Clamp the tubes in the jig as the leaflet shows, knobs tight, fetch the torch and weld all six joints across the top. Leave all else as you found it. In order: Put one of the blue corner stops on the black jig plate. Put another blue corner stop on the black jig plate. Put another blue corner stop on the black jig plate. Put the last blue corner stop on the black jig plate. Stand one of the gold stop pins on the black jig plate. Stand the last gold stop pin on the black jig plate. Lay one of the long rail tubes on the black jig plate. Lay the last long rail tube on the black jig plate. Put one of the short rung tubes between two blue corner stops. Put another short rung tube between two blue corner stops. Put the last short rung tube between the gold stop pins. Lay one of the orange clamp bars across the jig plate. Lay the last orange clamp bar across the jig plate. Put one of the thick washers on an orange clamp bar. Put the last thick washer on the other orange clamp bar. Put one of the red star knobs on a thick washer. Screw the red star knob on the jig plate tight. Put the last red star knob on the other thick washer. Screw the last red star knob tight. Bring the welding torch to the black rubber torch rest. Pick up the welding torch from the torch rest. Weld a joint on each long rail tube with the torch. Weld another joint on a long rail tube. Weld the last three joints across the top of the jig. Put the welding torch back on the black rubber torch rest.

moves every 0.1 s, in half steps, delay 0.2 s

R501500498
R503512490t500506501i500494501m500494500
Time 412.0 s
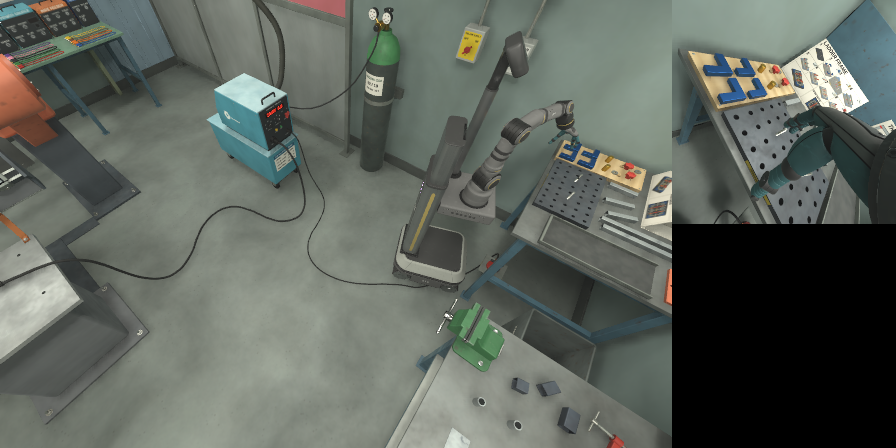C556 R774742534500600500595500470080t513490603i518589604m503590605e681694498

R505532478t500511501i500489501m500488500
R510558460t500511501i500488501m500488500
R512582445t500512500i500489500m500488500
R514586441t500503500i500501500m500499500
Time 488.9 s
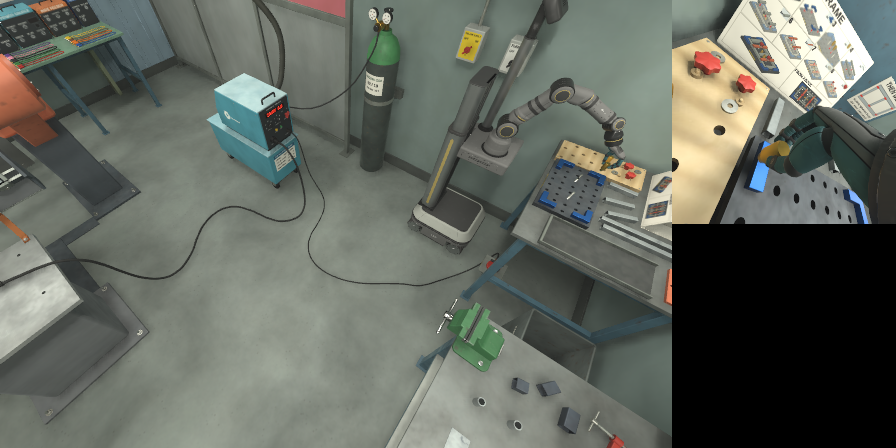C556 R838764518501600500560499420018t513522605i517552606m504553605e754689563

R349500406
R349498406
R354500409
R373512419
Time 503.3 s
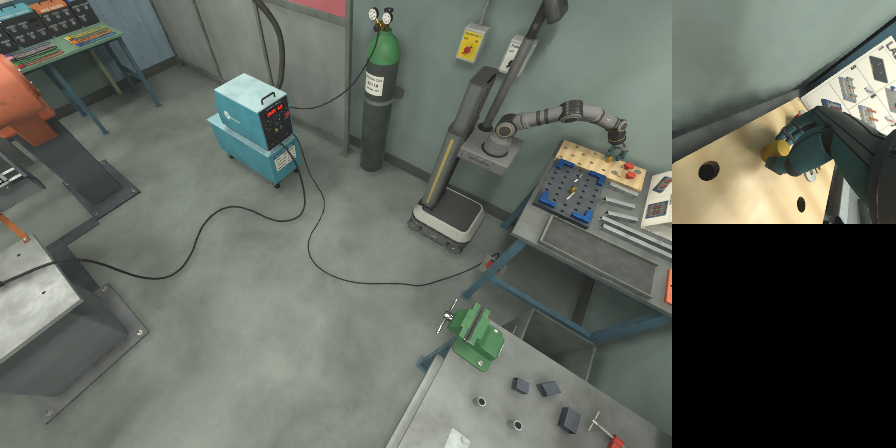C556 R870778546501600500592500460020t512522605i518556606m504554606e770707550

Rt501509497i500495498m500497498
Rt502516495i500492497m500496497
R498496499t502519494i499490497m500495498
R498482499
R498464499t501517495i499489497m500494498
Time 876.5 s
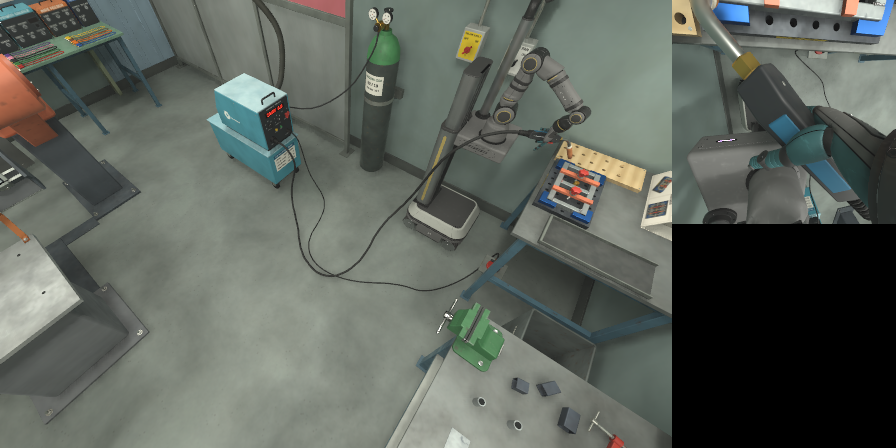C556 R753743554483550585484584447053t529509607i522614589m504537579e716663580

Ri499491507
Ri500495504
Ri500496503
hold
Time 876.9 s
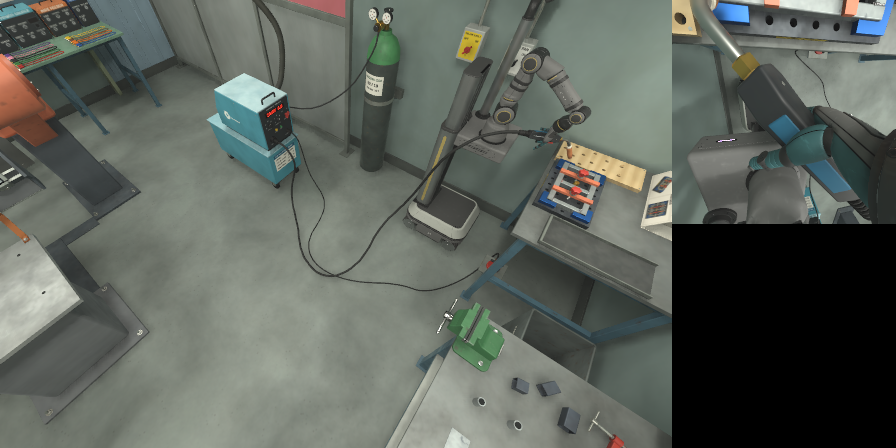C556 R753743554483550585484584447051t529509607i520609593m504537579e716663580

hold
hold
Ri499489508
hold
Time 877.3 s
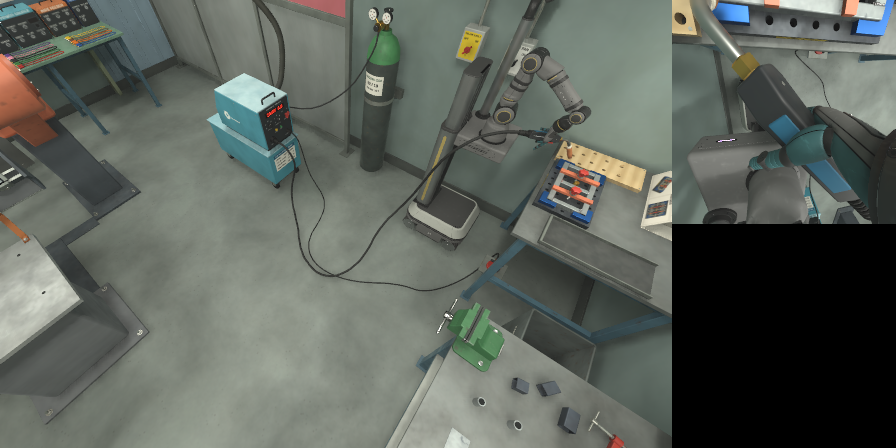C556 R753743554483550585484584447052t529509607i520610592m504537579e716663580

hold
Ri499494504
Ri500495503
hold
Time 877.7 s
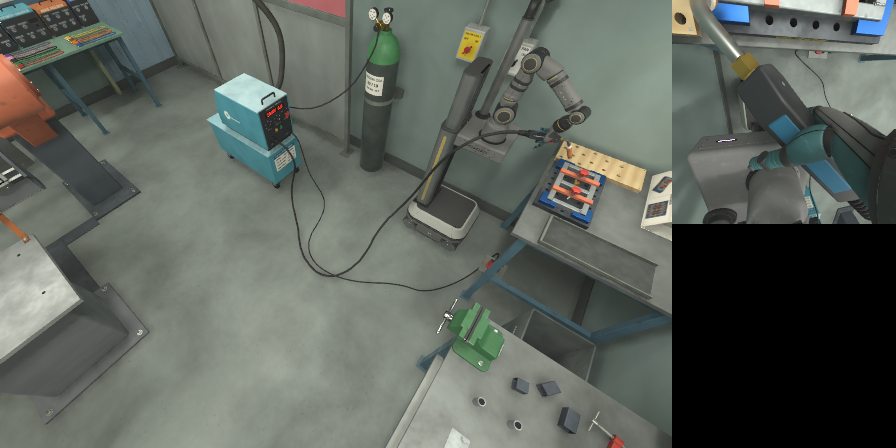C556 R753743554483550585484584447050t529509607i519606595m504537579e716663580

hold
hold
hold
R503500495
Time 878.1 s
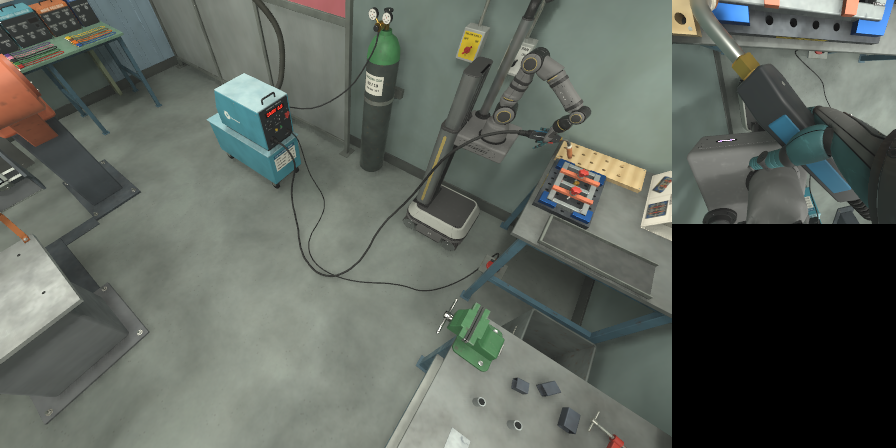C556 R753743554483550585484584447049t528509607i519606595m504537579e716663580

R506504494
R508506490
R508508490
hold
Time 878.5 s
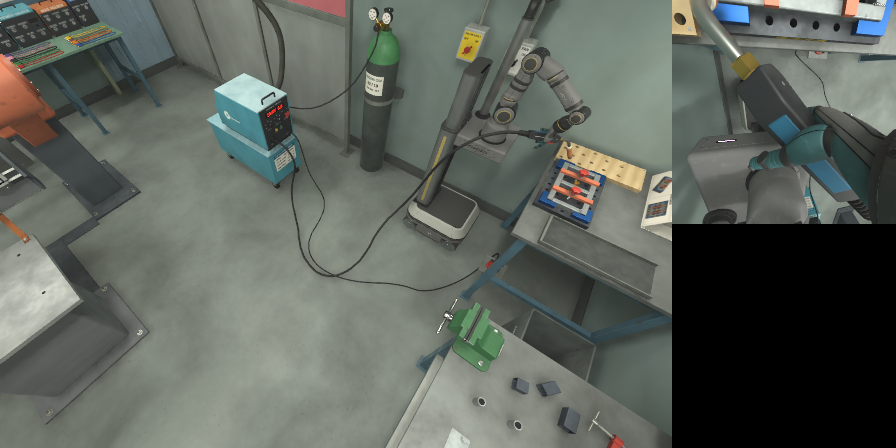C556 R754744554483550585484584447049t528509607i519605595m504537579e717663580

hold
hold
hold
hold
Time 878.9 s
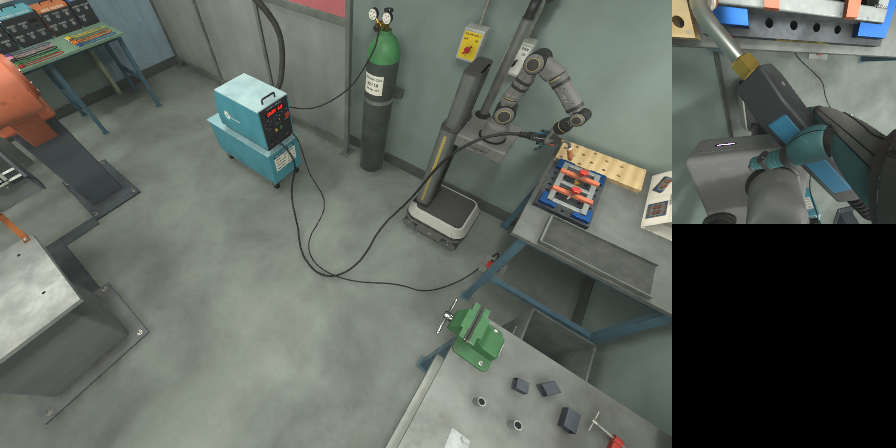C556 R755745553483550585484584448049t528509607i519605595m504537579e718663579

R498496504
R499498506
R505510503
R514520496
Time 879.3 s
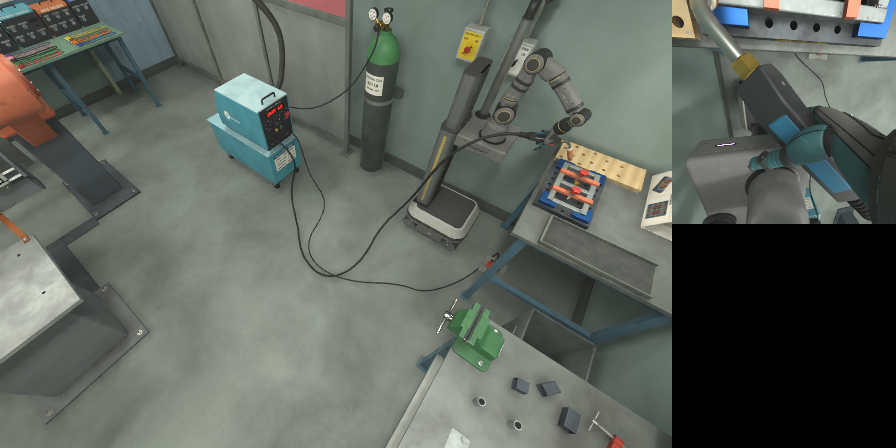C556 R755745553483550585484584448049t528509607i519605595m504537579e718663579

R514522492
R509514491
R504506493
hold
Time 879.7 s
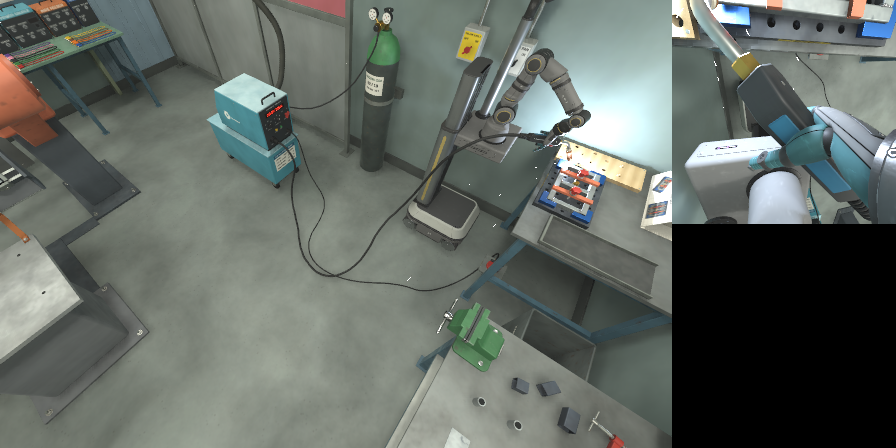C556 R756748553482550585484584448049t528509607i519605595m504537579e720663578

R498498495
R498496495500500512500
R497496494
hold
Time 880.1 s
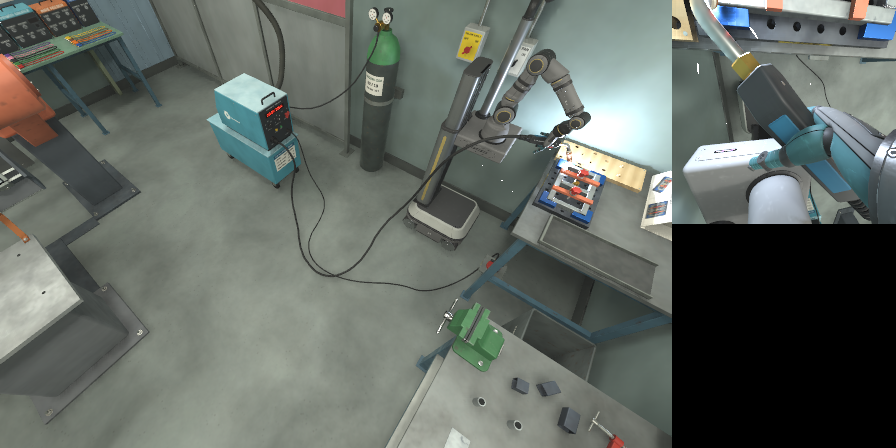C556 R756749552483550585484584448049t528509607i519605595m504537579e721663577

R496496495
hold
R496496495
R498496495
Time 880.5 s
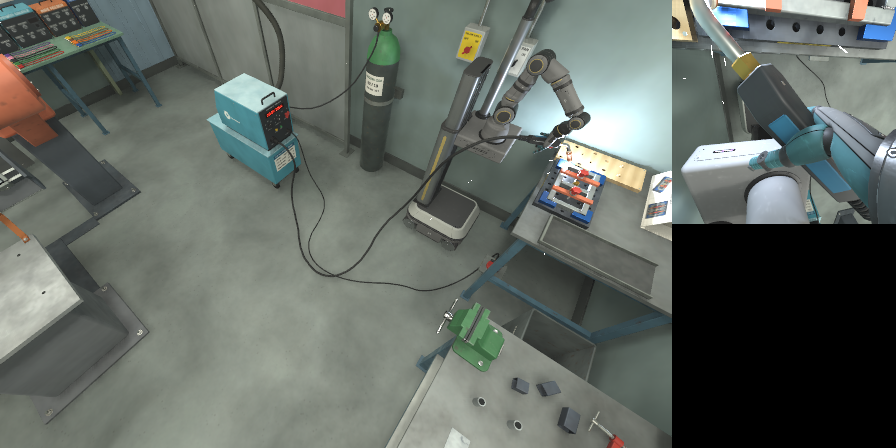C556 R756749552482550585484584448049t529509607i519606595m504537579e721664577

R498496495
R498496495
R497496494
hold
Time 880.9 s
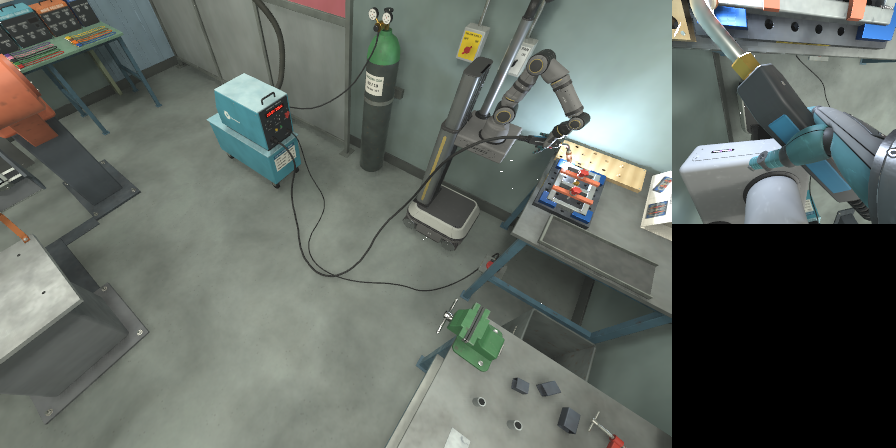C556 R755749551482550585484584448049t529509607i519606595m504537579e721664577

R497496494
hold
R498496495
R497496496
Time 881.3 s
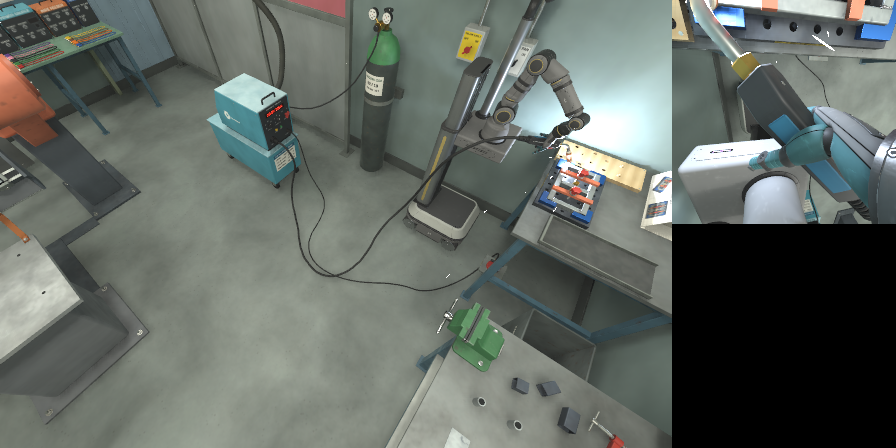C556 R755749551482550585484584448049t529509607i519606595m504537579e721664577

R496496495
R496496495
R497496494
hold
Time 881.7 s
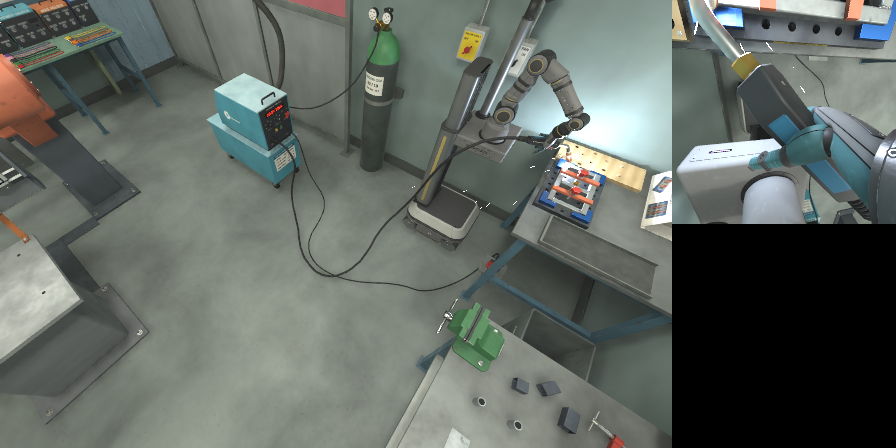C556 R754749550482550585484584448049t529509607i519606595m504537579e721664577

R498496495
R498496495
hold
R498496495
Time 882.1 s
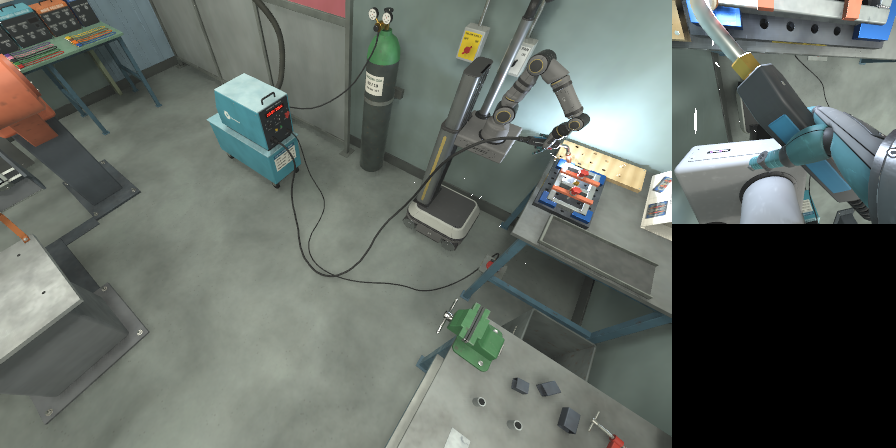C556 R754749549482550585484584448049t529509607i519606595m504537579e722664576

R497496496
R496496495
R496496495
R497496494
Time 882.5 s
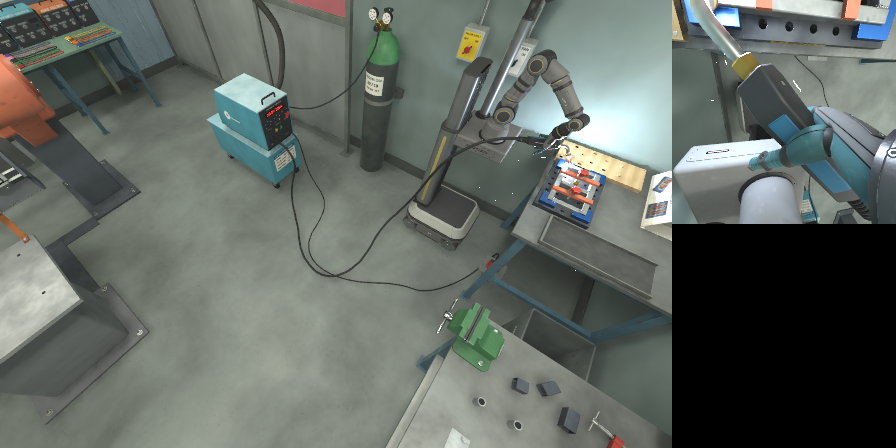C556 R754749549482550585484584448049t529509607i519606595m504537579e722664576

hold
R498496495
hold
R496492498
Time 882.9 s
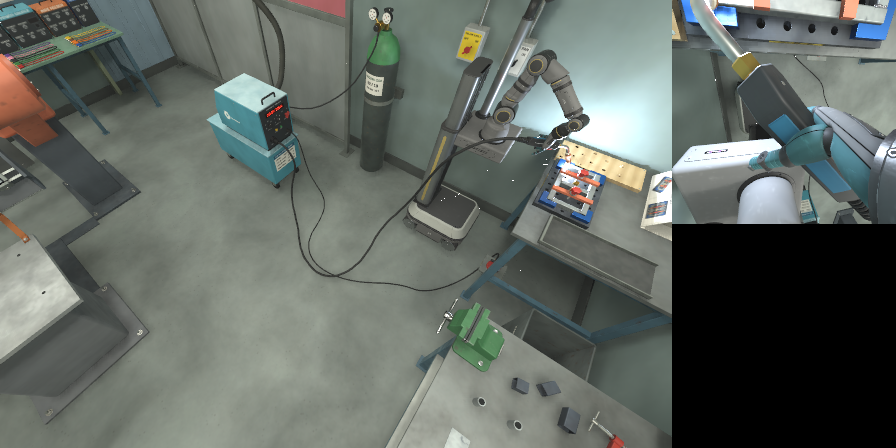C556 R753749548482550585484584448049t529509607i519606595m504537579e722664576

R486476504
R478458511
R478458511
hold
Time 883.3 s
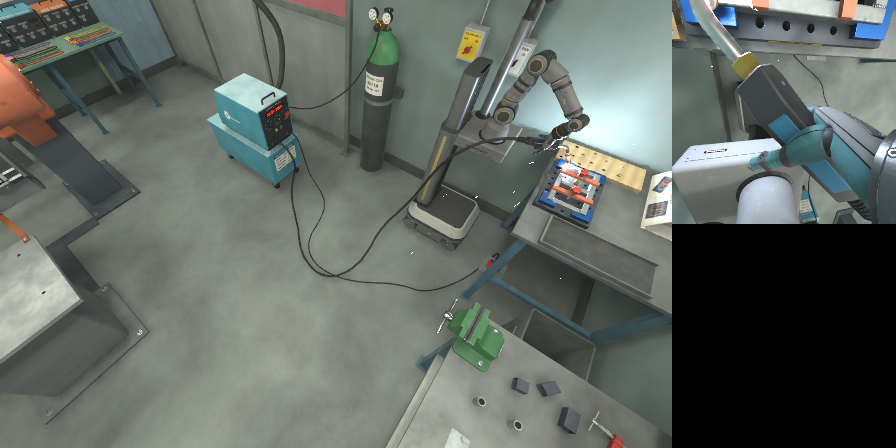C556 R752748548482550585484584448049t529509607i519606595m504537579e721664577

hold
hold
hold
hold
